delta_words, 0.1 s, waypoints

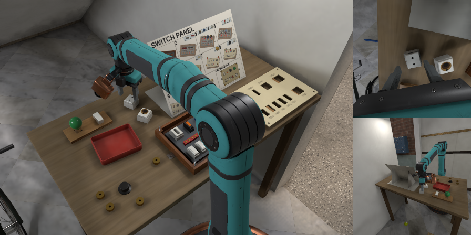R -176 811 893, -1 100 0, 89 1 -46, 59. Base. Camera 1710, 1 72 69, 100 -2 0

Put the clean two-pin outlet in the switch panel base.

R right 7 down 4 away 6 tipaway 0 B500499501
